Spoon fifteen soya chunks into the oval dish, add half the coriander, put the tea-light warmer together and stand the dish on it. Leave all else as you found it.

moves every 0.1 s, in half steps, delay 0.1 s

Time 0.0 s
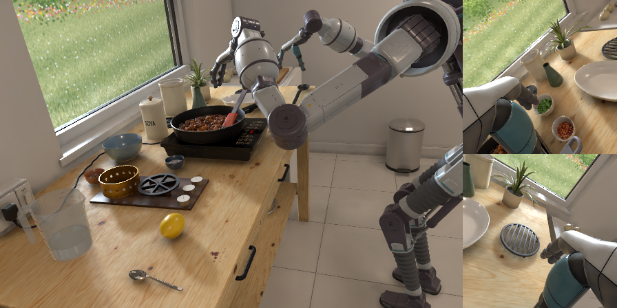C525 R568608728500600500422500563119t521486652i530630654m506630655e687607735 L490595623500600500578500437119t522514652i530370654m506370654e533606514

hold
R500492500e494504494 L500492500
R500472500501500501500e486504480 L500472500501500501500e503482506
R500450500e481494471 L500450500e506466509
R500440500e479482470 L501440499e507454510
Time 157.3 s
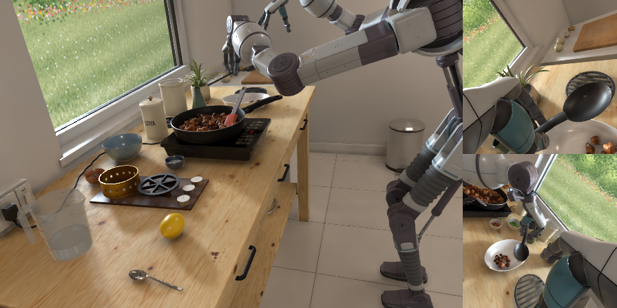C525 R550561727500600500404500472119t521486652i530630654m506630655e662573753 L493597691498600500548501412013t522462653i530429655m506428655e541577565

hold
hold
hold
hold
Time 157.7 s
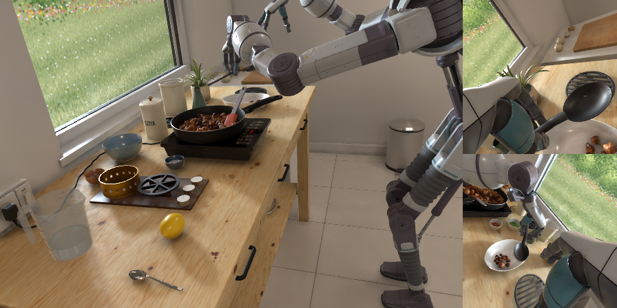C525 R550561727500600500404500472119t521486652i530630654m506630655e662573753 L493597691498600500548501412013t522462653i530429655m506428655e541577565

hold
hold
hold
hold
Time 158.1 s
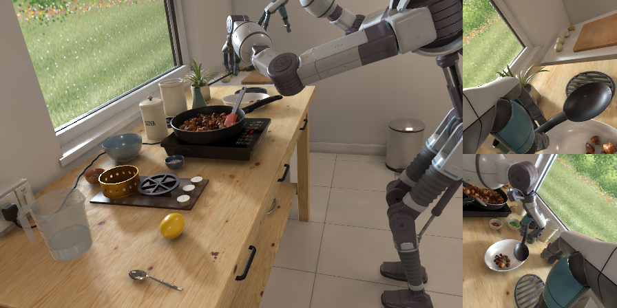C525 R550561727500600500404500472119t521486652i530630654m506630655e662573753 L493597691498600500548501412013t522462653i530429655m506428655e541577565

hold
hold
hold
L480488486
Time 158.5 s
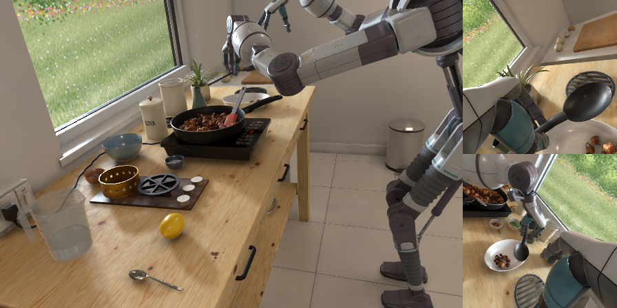C525 R550561727500600500404500472119t521486652i530630654m506630655e662573753 L493597691498600500548501412013t522462653i530429655m506428655e541577565

L458476468
L436464451
L424460442
L420458438501502501500
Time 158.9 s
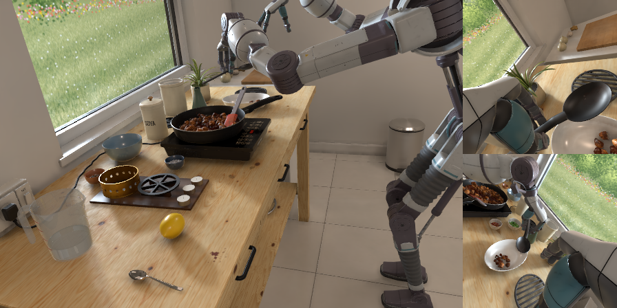C525 R550561727500600500404500472119t521486652i530630654m506630655e662573753 L484592684498600500548501412013t522462653i530429655m506428655e539573561

L425458439501504504500
L434468441503508506500e489476463
L444474443506512509500
L456482443508518514500
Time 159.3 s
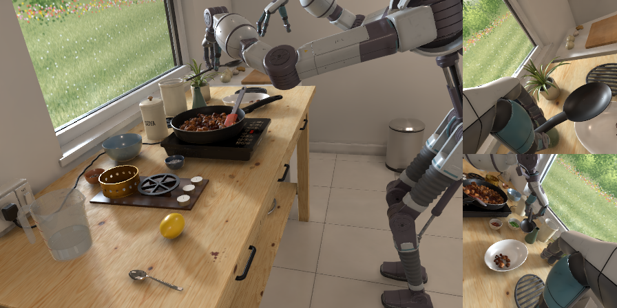C525 R550561727500600500404500472119t521486652i530630654m506630655e662573753 L469584672496600502544504410013t522462653i530429655m506428655e536568554

L467490443511524517500
L474496444514528520500
L478498446514530520500
L481504446514532520500
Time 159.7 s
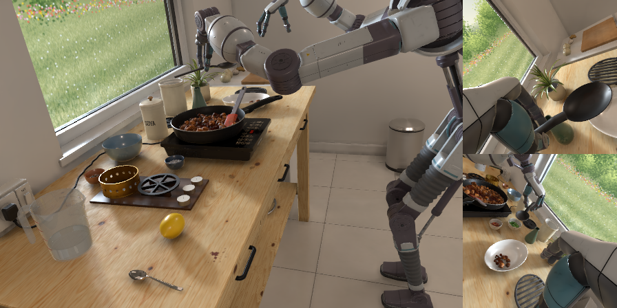C525 R550561727500600500404500472119t521486652i530630654m506630655e662573753 L461582660484598513526517405013t522462653i530429655m506428655e537573542

L482502447517532520500
L481504446517532520500
L481502446514532520500
L480502445514532520500
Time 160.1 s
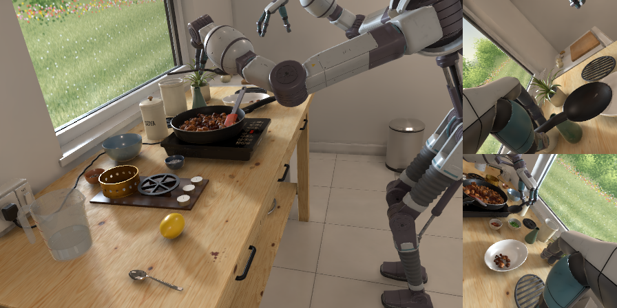C525 R550561727500600500404500472119t521486652i530630654m506630655e662573753 L457582650473592528500529404013t522462653i530429655m506428655e539580532

L481502446514532520500
L484504443514532520500
L487500443514532520500
L488500442514532520500
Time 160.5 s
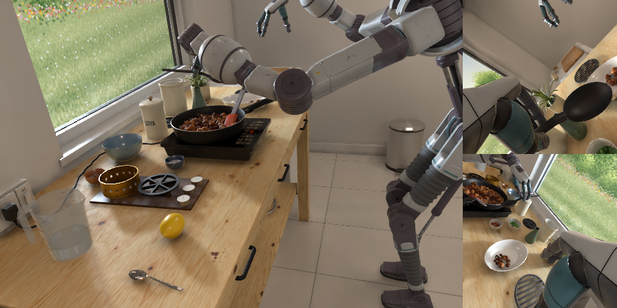C525 R550561727500600500404500472119t521486652i530630654m506630655e662573753 L453582639468584544473537411013t522462653i530429655m506428655e541584526

L492498440514532520500e506506480
L497498439514532520500e503502480
L501496438514532520500
L504496438514532520500
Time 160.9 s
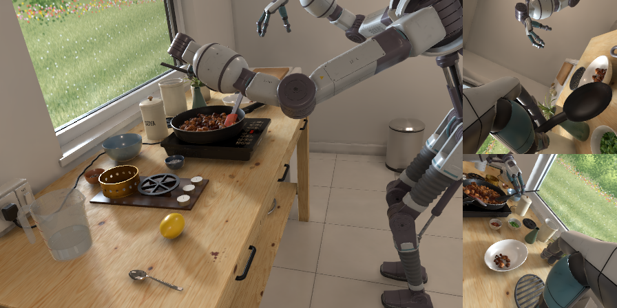C525 R550561727500600500404500472119t521486652i530630654m506630655e662573753 L452581627468573560448540424013t522462653i530429655m506428655e543586522

L504494435514532520500
L507494435514532520500
L507492435512532521500
L507494435512534521500
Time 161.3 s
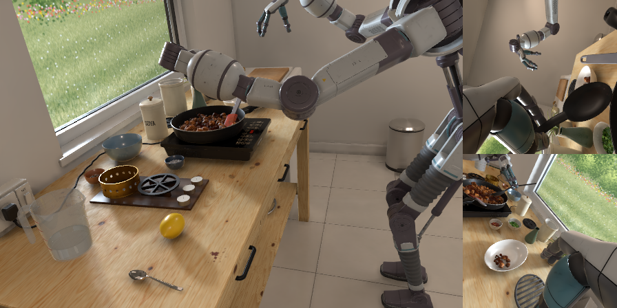C525 R550561727500600500404500472119t521486652i530630654m506630655e662573753 L453579614472561575427537443013t522462653i530429655m506428655e543585520

L505494436512532519500
L505510448510528516500
L503526460507522513500
L502542482500512506500
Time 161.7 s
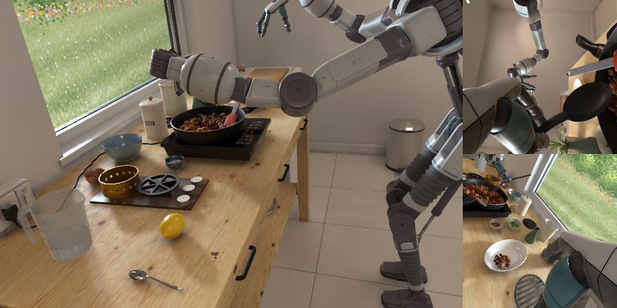C525 R550561727500600500404500472119t521486652i530630654m506630655e662573753 L455579602481550585412530463013t522462653i530429655m506428655e542582520

L499550496496504499500e499500504
L497552506492500494500e498498510
L496548507492500494500e497496514
L496544510492500494500e496496515
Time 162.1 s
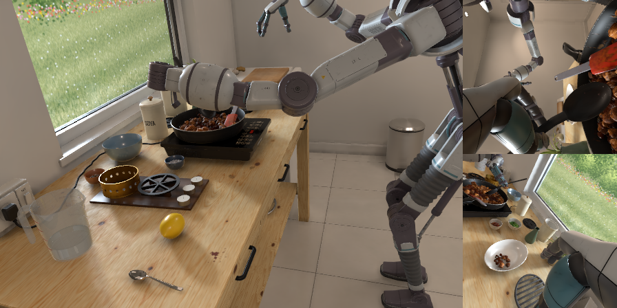C525 R550561727500600500404500472119t521486652i530630654m506630655e662573753 L454589601484551584411530465013t522462653i530429655m506428655e542582522

L496546507490500493500
L496538499494498494500
L499530490
L503520475501496499500
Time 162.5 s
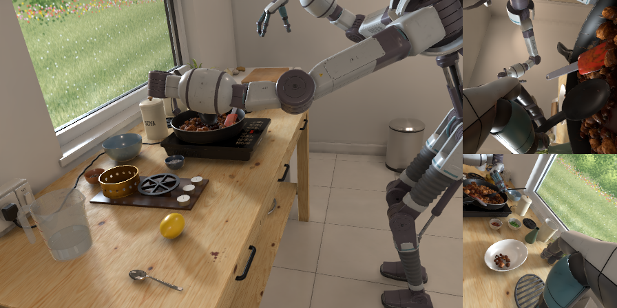C525 R549561728500600500404500472119t521486652i530630654m506630655e662573753 L453598601486556582413532464013t522462653i530429655m506428655e541583524

L506506463504496501500
L506504458506498503500
L505504456503498503500
L505504459501498501500
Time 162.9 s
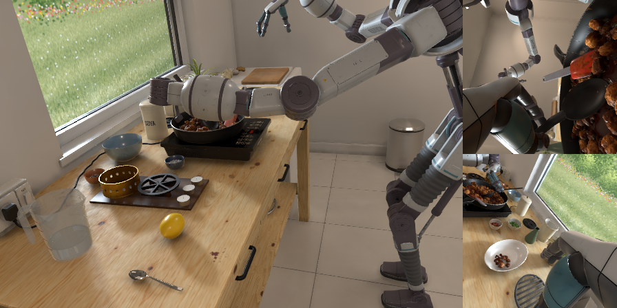C525 R550561727500600500404500472119t521486652i530630654m506630655e662573753 L454600594484553583413532463013t522462653i530429655m506428655e544587517

L506502458500498500500
L506502458
L506502460
L503502475499500501500
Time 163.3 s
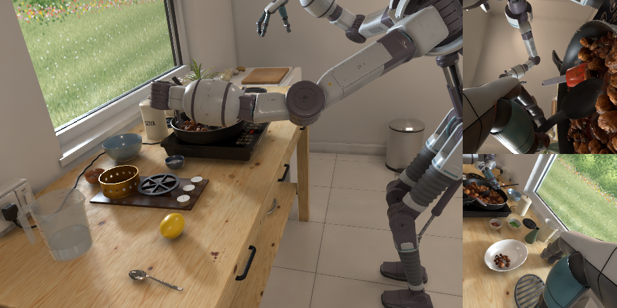C525 R550561727500600500404500472119t521486652i530630654m506630655e662573753 L456600585483553583413532461013t522462653i530429655m506428654e546588511

hold
L499500501500500500500
hold
L500500500
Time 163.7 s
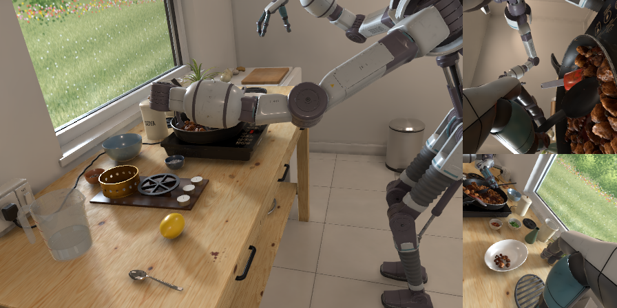C525 R550561727500600500404500472119t521486652i530630654m506630655e662573753 L456601583482554583414532461013t523462653i530429655m506429654e547589510

hold
hold
hold
L502500484
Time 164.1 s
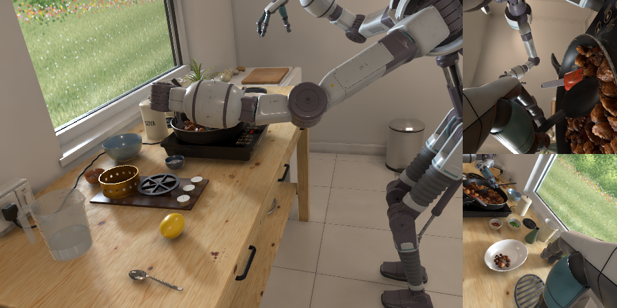C525 R550561727500600500404500472119t521486652i530630654m506630655e662573753 L456600583482554583414532461013t523462653i530429655m506429654e547589510

L505502468497498500500
L506502455t501484495e512500463
L506502455497498500500
L503504463497498500500
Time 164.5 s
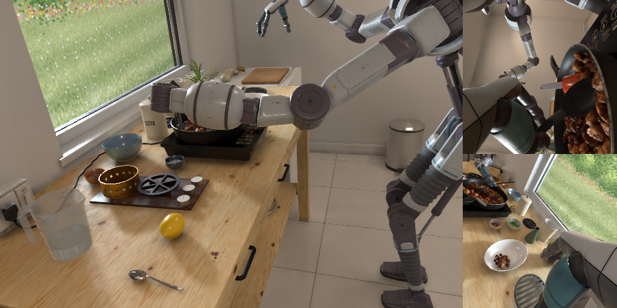C525 R550561727500600500404500472119t521486652i530630654m506630655e662573753 L457601576481555582414531460013t523462653i530428655m506429654e549589504

L502506476492498500500
L499508493486496500500
L497508506480494500500
L497510511476492498500
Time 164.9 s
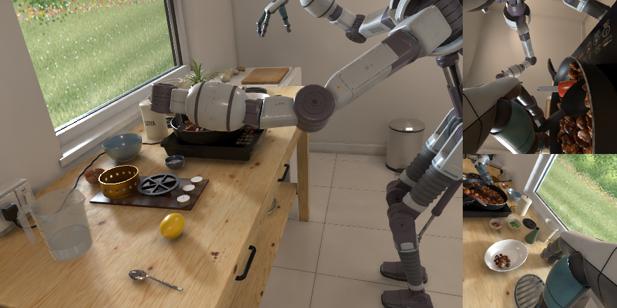C525 R550561727500600500404500472119t521486652i530630654m506630655e662573753 L457602572479561577415528455013t523462653i530428655m506429654e550588501

L497510511476492498500
L496512510476492498500
L496512510476494498500
L496508510475494500500
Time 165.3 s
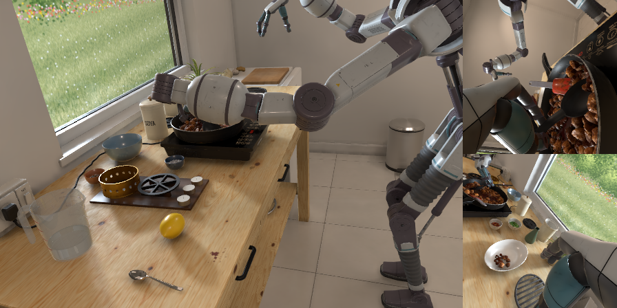C525 R550561727500600500404500472119t521486652i530630654m506630655e662573753 L456605574476573564419521446013t523462653i530428655m506429654e549586501

L497508508475494500500
L498506507472494500500
L498506507472494500500
L497504508472494500500
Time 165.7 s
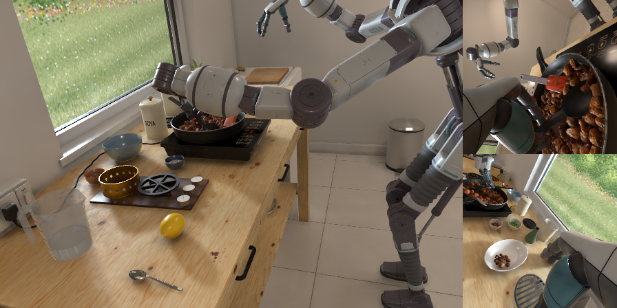C525 R550561727500600500404500472119t521486652i530630654m506630655e662573753 L455608575474584547421510439013t523462653i530428655m506429654e547583502

L497506508472496500500
L498504510473496498500t500484496m500502499e484472512
L497498511473496498500
L496488515473496495500
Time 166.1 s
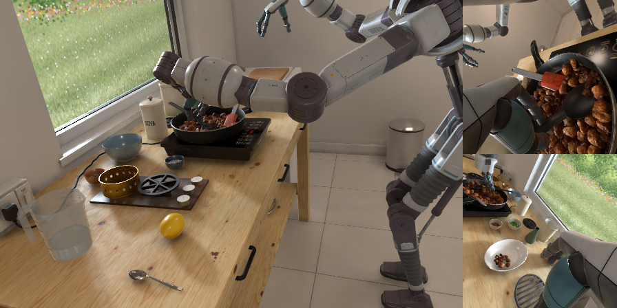C525 R549561727500600500404500472119t521486652i530630654m506630655e662573753 L455609576474592529424498435013t522462653i530428655m506429654e544578505

L494478523475498491500
L493472527476498487500
L492470530478500486500
L491470531479498484500
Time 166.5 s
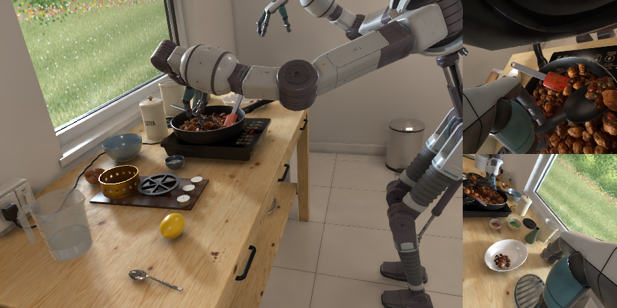C525 R550561727500600500404500472119t521486652i530630654m506630655e662573753 L453605580480597512424492435013t521462653i530429655m506428654e538569517

L492468530483498483500
L494470523486492486500
L496474515490486490500
L497482503496476493500
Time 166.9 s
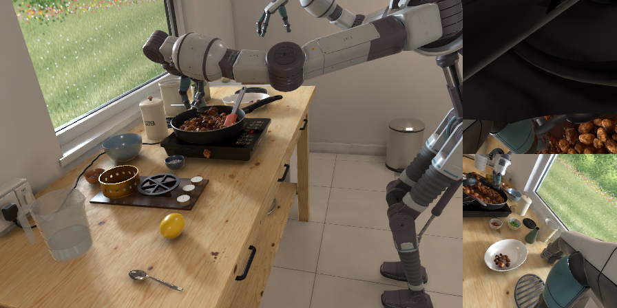C525 R549561728500600500404500472119t521486652i530630654m506630655e662573753 L452599585491600500426493433013t520462653i530429655m506428654e534560530

L497488491500470497500
L497490486501468499500
L497488489503466500500
L499488490503466500500t504483495
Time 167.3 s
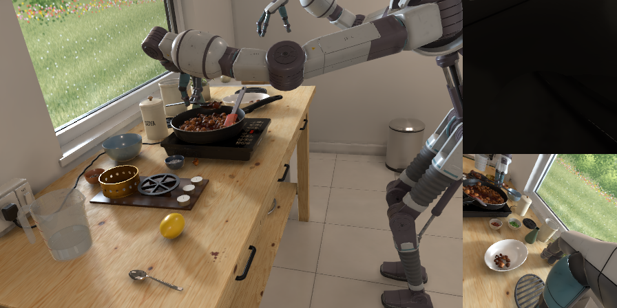C525 R550561727500600500404500472119t521486652i530630654m506630655e662573753 L452596584494600498441495419013t520462653i530429655m506428654e535563523

L499490490503466500500
L499490490504468499500
L499488490504468499500e512514455
L499490487503466500500
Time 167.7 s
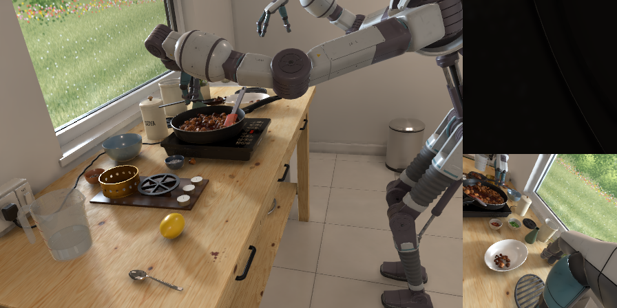C525 R550561727500600500404500472119t521486652i530630654m506630655e662573753 L452594582495600498463496407013t521462653i530429655m506428654e538567515

L499490487503466500500
L497488489504468499500
L499488490504468499500
L499488490503466500500
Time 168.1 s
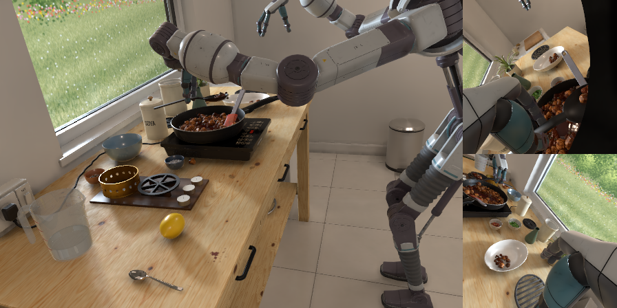C525 R550561727500600500404500472119t521486652i530630654m506630655e662573753 L451592579496600499486498401013t521462653i530429655m506428654e541570506

L499490490503466500500
L499490490503468500500
L499490490503468500500
L499492490503474500500
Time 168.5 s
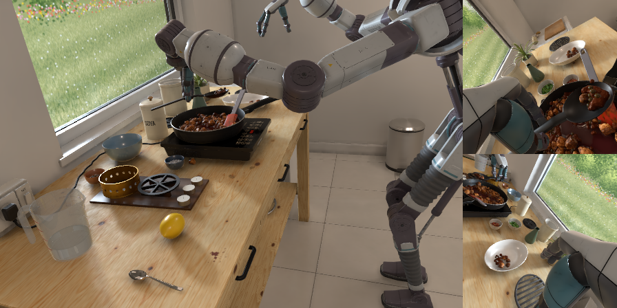C525 R550561727500600500404500472119t521486652i530630654m506630655e662573753 L451589577496600499510500401013t521462653i530429655m506428654e544572499

L499494493503480500500
hold
L500500500500496500500
hold
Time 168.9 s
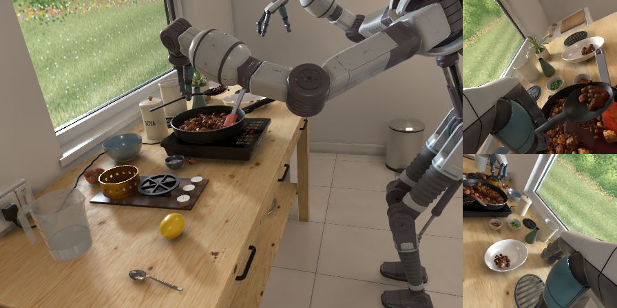C525 R550561727500600500404500472119t521486652i530630654m506630655e662573753 L451588576496600500522501403013t521462653i530429655m506428654e545573497

L500500500
hold
hold
hold
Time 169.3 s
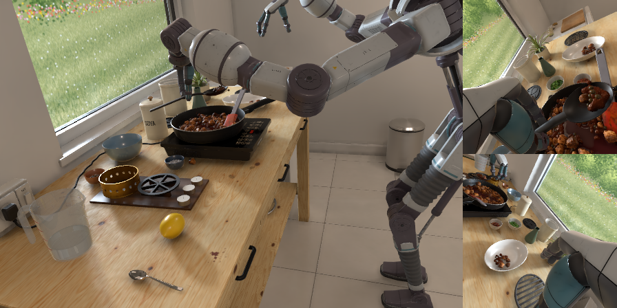C525 R550561727500600500404500472119t521486652i530630654m506630655e662573753 L451588576496600500523501403013t521462653i530429655m506428654e545573497

hold
hold
hold
hold
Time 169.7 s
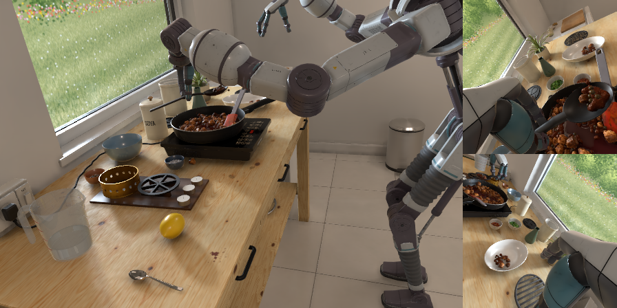C525 R550561727500600500404500472119t521486652i530630654m506630655e662573753 L451588576496600500523501403013t521462653i530429655m506428654e545573497

hold
hold
hold
hold
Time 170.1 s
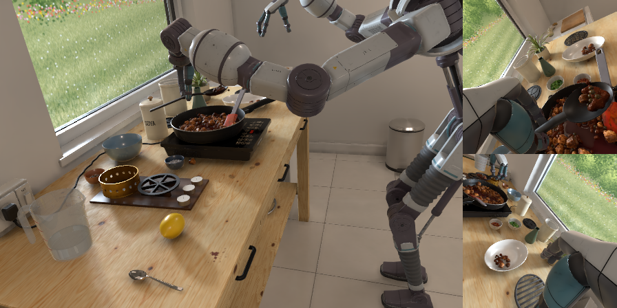C525 R550561727500600500404500472119t521486652i530630654m506630655e662573753 L451588576496600500523501403013t521462653i530429655m506428654e545573497

hold
hold
hold
hold
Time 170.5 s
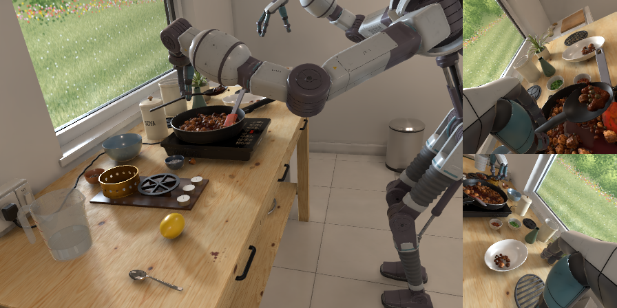C525 R550561727500600500404500472119t521486652i530630654m506630655e662573753 L451588576496600500523501403013t521462653i530429655m506428654e545573497

hold
Lt505483495
hold
hold
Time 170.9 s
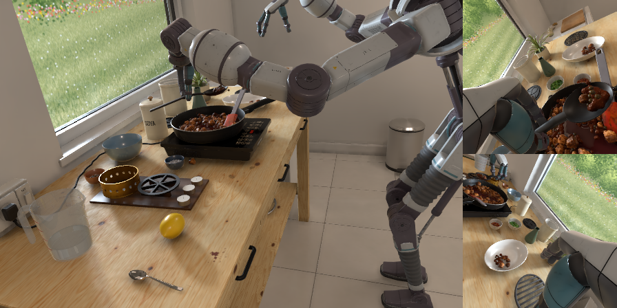C525 R550561727500600500404500472119t521486652i530630654m506630655e662573753 L451588576496600500523501403013t522462653i530429655m506428654e545573497

L498498507503508503500
L494498514506516509500
L491496522508524514500
L488496525510530516500
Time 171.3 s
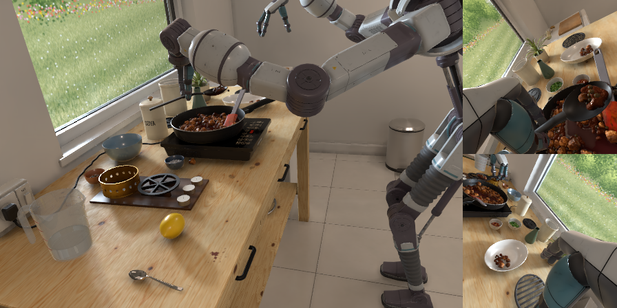C525 R550561727500600500404500472119t521486652i530630654m506630655e662573753 L450588578492600503515504401013t522462653i530429655m506428654e545574499

L488496528511534517500
L488496528511534520500
L488496528511534520500
L488494528511534520500e491496525
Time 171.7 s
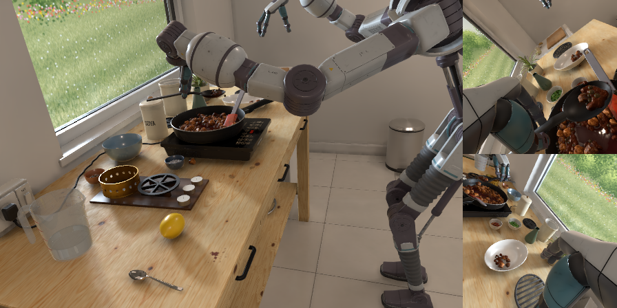C525 R550561727500600500404500472119t521486652i530630654m506630655e662573753 L447587584481597514490512401013t522462653i530429655m506428654e543575504

L488496528512534519500e491494528
L488496525512532519500
L493496524512532519500
L494496520515530519500
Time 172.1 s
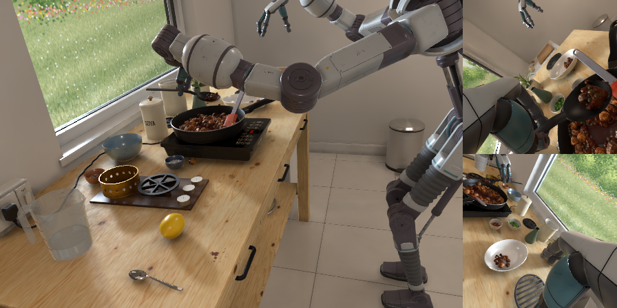C525 R550561727500600500404500472119t521486652i530630654m506630655e662573753 L444586591472592528464518408013t522462653i530429655m506428654e541574510

L500494514520530517500
L503494509522528517500
L506494506524528516500
L507494504525528515500
